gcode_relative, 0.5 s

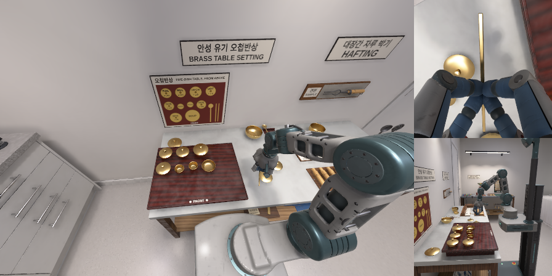R 386 -165 140, 14 -8 -99, 92 39 9, 2, tips 0 -11 152, 10 0 151, 0 10 152, -10 0 153. Base. Camera 20 155 782, 69 -6 -72, -9 -100 0

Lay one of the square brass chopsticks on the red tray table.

G91 G1 X-14.4 Y103.7 Z-27.5 A2.6 B3.4 C18.0 S0.0
